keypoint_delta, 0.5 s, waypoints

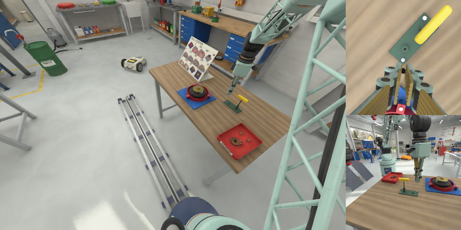R 434 574 687, 0 100 0, -41 0 -91, 7. Base. Camera 697, 0 78 62, 100 0 0

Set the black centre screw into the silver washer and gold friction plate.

R407472540482500491518499503 B500500500
